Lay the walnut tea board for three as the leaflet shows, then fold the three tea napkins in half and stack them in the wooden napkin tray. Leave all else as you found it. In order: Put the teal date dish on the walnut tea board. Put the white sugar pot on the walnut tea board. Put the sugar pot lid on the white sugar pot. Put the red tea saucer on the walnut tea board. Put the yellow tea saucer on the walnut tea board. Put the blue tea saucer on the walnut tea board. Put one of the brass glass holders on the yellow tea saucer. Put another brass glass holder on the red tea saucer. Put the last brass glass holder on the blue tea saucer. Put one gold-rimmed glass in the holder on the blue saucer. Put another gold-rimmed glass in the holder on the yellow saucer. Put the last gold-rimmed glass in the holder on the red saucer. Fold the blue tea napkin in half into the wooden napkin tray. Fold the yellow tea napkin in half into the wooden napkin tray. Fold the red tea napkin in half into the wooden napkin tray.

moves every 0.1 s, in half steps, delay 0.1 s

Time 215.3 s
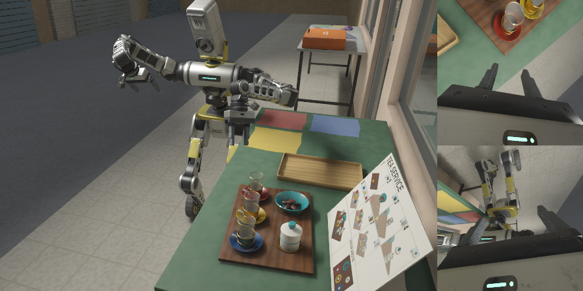C527 R414626636533581549409514539110e382582680 L515650544499590457411480459050e571623609

L483506532512472514500
L485504533510472515500
L485504533510474515500
L486504531511474513500
L483504532511472513500
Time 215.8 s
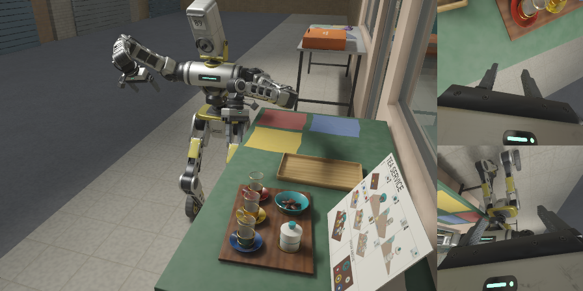C527 R414626636533581549409514539110e382582680 L511651553497594466428474435050e570625608

L483504532511472513500
L483504532511472513500
L483506532511472513500
L483504532510474515500
L486502524509480512500
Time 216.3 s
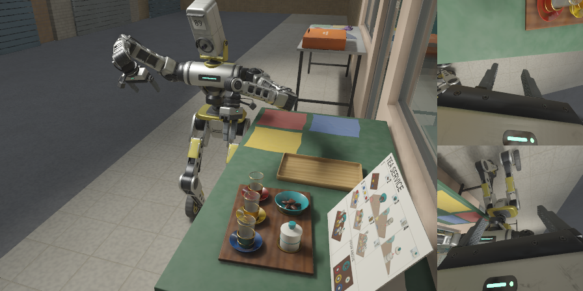C527 R414626636534581549409514539110e382582680 L506653562493596474452473417050e569627608

L493502517507486509500
L495502509504492505500
hold
hold
hold
hold
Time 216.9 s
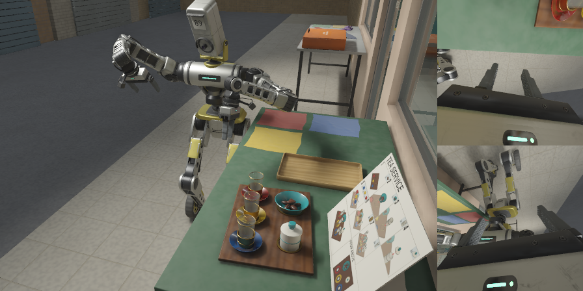C527 R414626636534581549409514539110e382582680 L505653565489597477461475411050e570628608

hold
R502500504
R504498509503500499500
R507496516
R510494522504500500500
R512492528507500500500
R515492534509498501500e489504514
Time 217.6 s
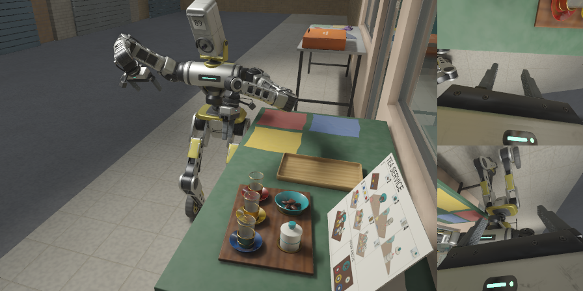C527 R416625639534580550409514539110e381581682 L505653565489597477461475411050e570628608

R517490542509498501500e487506518
R515488549509498501500e487502525
R513486557509498501500e486500531
R509486563509498501500e484502539
R499486569506498501500
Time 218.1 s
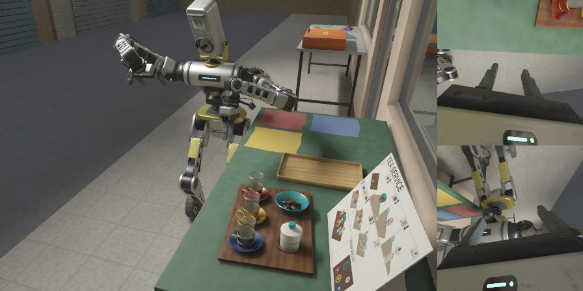C527 R420622651532575557408510539110e378582688 L505653565489597477461475411050e570628608

R485490568498498499500
R469494556487498495500e474514575
R455500536477498491500e478518577
R448504521471498490500e481524575
R443510510466498487500e483532571
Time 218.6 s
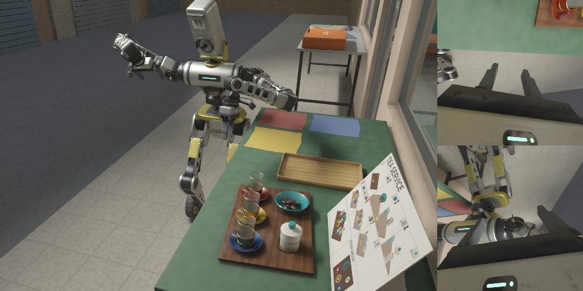C527 R414620667534578552408515536110e372585706 L505653565489597477461475411050e570628608

R437514505463496485500e483540569
R434518501460492486500e484548563
R437522497457488486500e485558554
R439528494457486486500e486566547
R442534491458482489500e488572537
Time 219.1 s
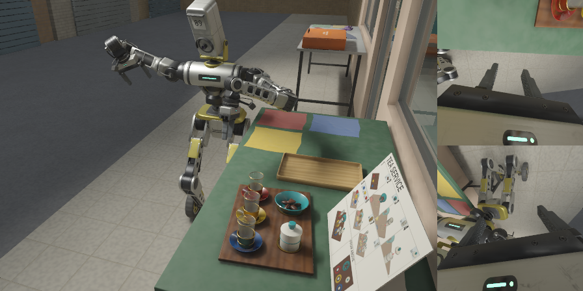C527 R397624669543587523410539521110e367598724 L505653565489597477461475411050e570628608

R450540487457478491500e488576523
R457544479457474491500e489580510
R466546471458470492500
R477546461457466493500e491580483
R487546448457462498500e494578464
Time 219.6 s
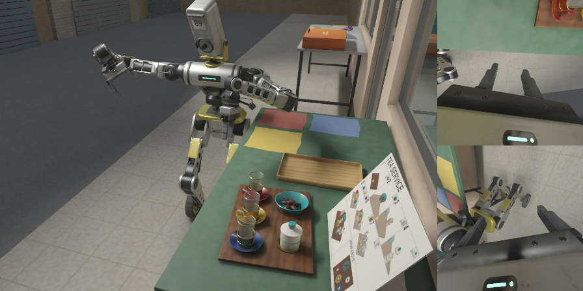C527 R384635664551586498415550482110e364619729 L505653565489597477461475411050e570628608

R498544436460462502500e496574451
R512544425465462500500e499566434
R525542415469464501500e504560423
R541540403474470501500e510554408
R557538399483476501500e517546401
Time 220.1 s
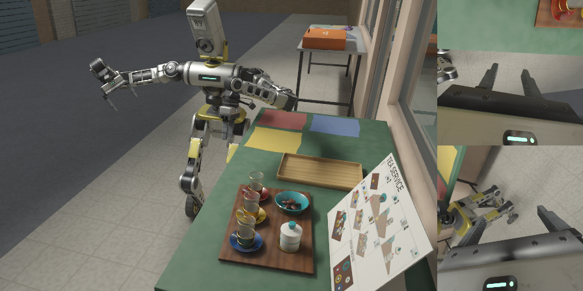C527 R385648645555582487431537438110e363639714 L505653565489597477461475411050e570628608

R572534398492480502500e524532393
R581528402497484505500e529518392
R589524409502486508500e535506393
R594518416502488513500e540494396
R597512423500488516500e545486404
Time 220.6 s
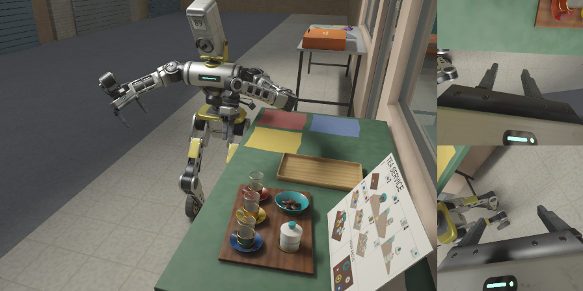C527 R405656618554584492444530423110e371647684 L505653565489597477461475411050e570628608

R596506431499488521500e549478408
R592502438498490522500e552470417
R588500445495490525500e554466425
R584496452494490526500e556462433
R577494460491492527500e556462440
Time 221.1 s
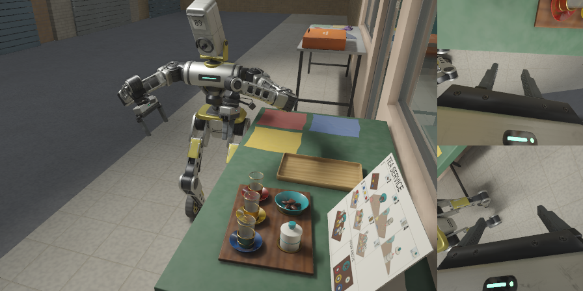C527 R431658599537593497449517416110e385640660 L505653565489597477461475411050e570628608

R570492465488492528500e553458450
R562492469488492528500e550456458
R556492473487494525500e549460464
R548492477488494523500e544464473
R542490481488494523500e545468475
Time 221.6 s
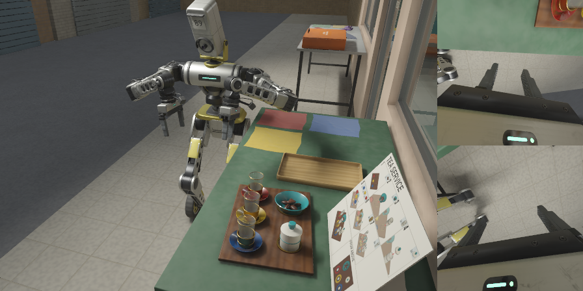C527 R450656590512599489454496412110e399628646 L505653565489597477461475411050e570628608

R536490482488496521500e537472480 Le500496500
R530492485488498516500e531476486
R523492488489498514500e528476488
R517494491493498512500
R513494494495498509500
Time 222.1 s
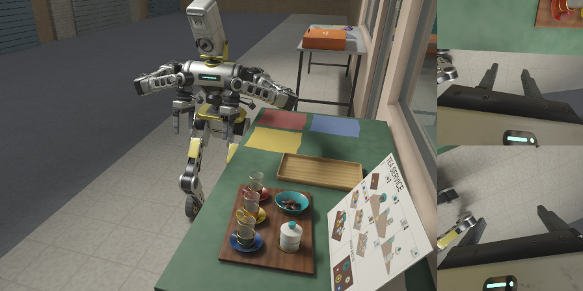C527 R459654585494598479459478411110e410621641 L505653565489597477461475411050e570627608

R508496495497498505500
R504498498
hold
hold
B500500504
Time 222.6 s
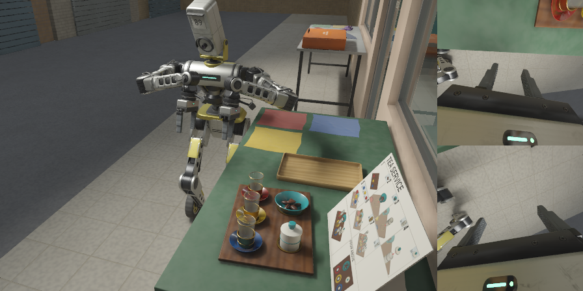C527 R461653584490597476461474411110e412619640 L505653565489597477461475411050e570627608

B500500515
B500500531
R503500499 L503500499 B500500546
L504500500 B500500558
R503500499 B500500565
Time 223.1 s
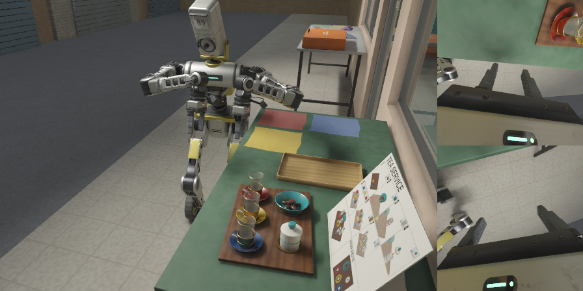C527 R475653581492597476471474408110e418619634 L520653567492597476471475408050e578627615

B500500568
B500500567
B500500562
B500500553
B500500540
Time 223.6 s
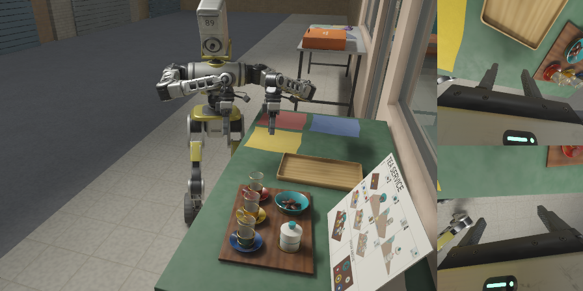C527 R506653581499597474495474403110e439619617 L554653578498597475495474403050e598627640

B500500525
R497500501 L498500499 B500500511
R496500500 L497500498 B501500507
B503500514
B506500527
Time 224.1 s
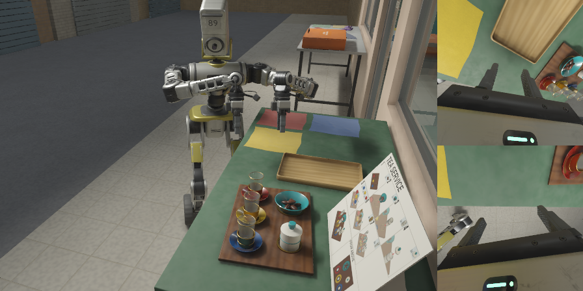C527 R515653582501597474502474403110e447619613 L563653583500597475502475403050e604627649

R504500500 L503500502 B508500538
B509501547
L502500501 B510501555
R502500501 B512501563
B514500569
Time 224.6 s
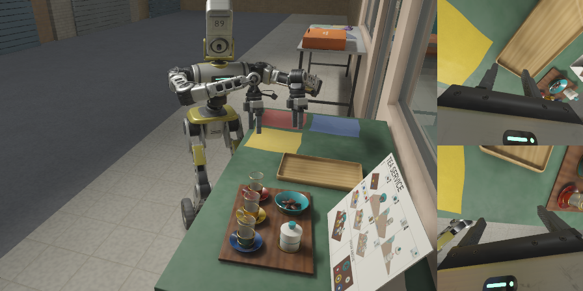C527 R538653583505597475519474405110e463619603 L584653592504597475519475405050e612627663

B515501573
B515501576
L502500501 B515501578
B515501578
B515501576
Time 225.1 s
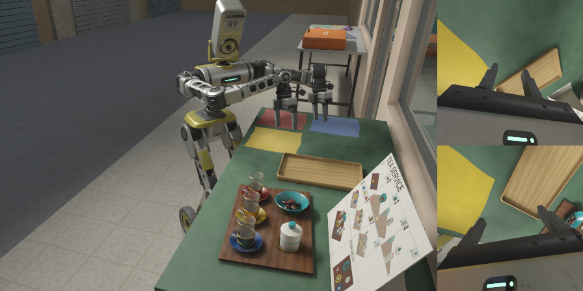C527 R573653593512597477545474414110e495619591 L615653615511597477545475414050e621627690

B514501573
B513501569
B512501563
B511501556
L498500499 B509500547
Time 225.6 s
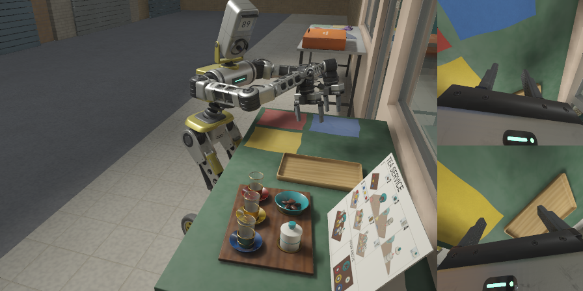C527 R602653611517597481566474429110e528619588 L637653644517597481566475429050e623627718

B507500538
R498500499 B505500528
B504500517
R498500496 L499500497 B502500507
hold
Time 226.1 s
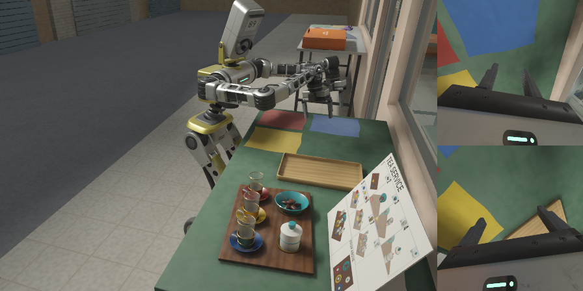C527 R612653621519597483574474437110e544619590 L643653657519597483573475437050e621627732

B500500501
B500500504
R502500501 B501500506
B502500507
B502500508
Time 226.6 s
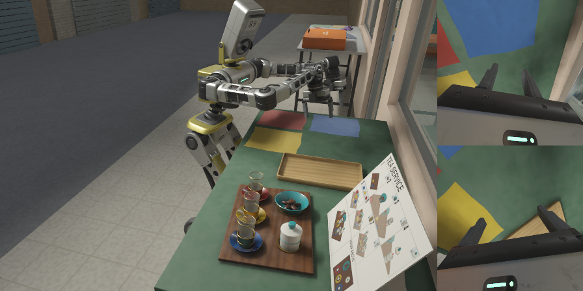C527 R613653622520597484574474438110e545619590 L644653658519597483574475438050e620627733

B502500509
B502500511
B502500512
B502500513
B503500514
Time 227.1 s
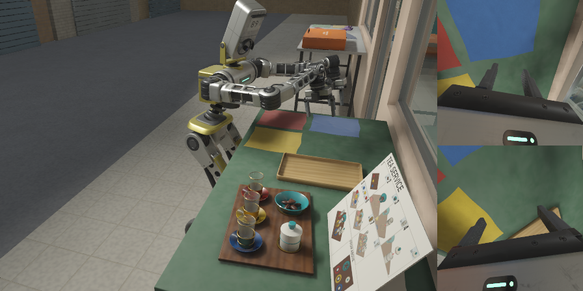C527 R617653625520597484577474441110e550619591 L646653663520597484577475441050e619627736

B503500515
B503500515
B503500516
B503500516
B503500517
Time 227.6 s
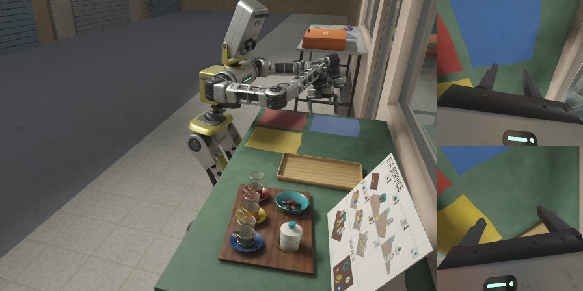C527 R621653631521597486580474446110e557619593 L648653671521597485580475446050e618627742

B504500517
B504500518
B503500517
B503500517
B503500517
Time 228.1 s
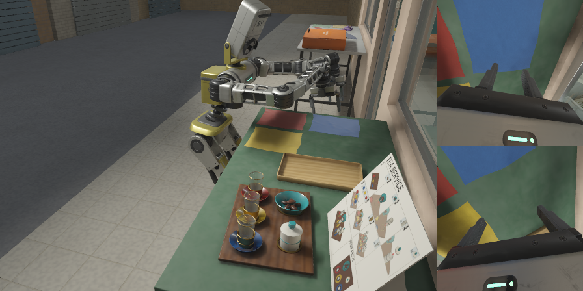C527 R626653638522597487583474451110e564619596 L650653679522597487583475451050e615627748

B503500517
B503501516
B503501515
B503500514
B503499514
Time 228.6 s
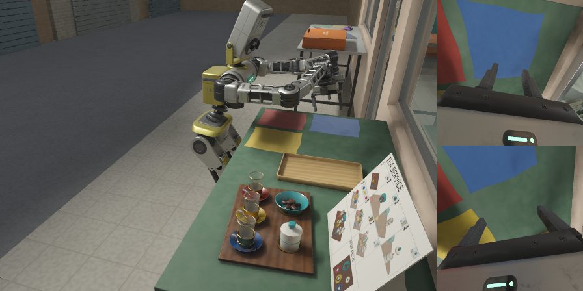C527 R631653645523597488586474456110e571619599 L652653688522597488586475456050e613627754

B503500513
B502500512
B502500510
B502500509
B502500507
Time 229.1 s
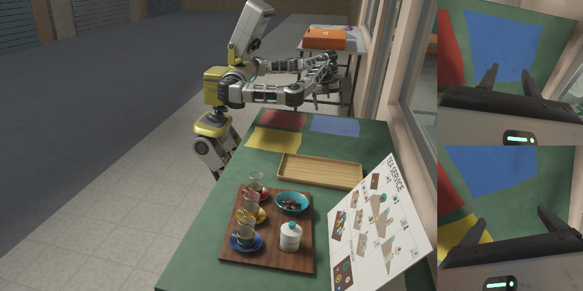C527 R633653650523597490588474460110e576619601 L653653693523597489588475460050e610627759

B501500506
B501500505
B500500504
hold
hold
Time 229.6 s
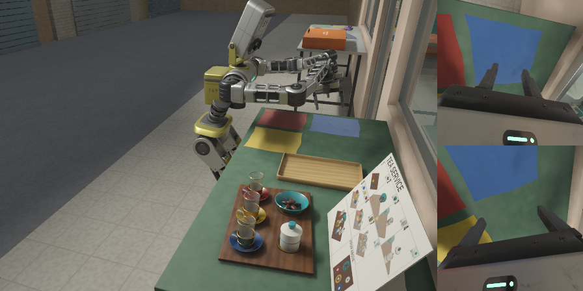C527 R635653652524597490589474462110e579619603 L653653696523597490589475462050e609627761

hold
hold
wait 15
R505510503501500503460 L504510505501500503500e502508497
R511524509503498506460 L508524510503498506500e501512498
R519536516504496509460 L514536515504496509500e501516494
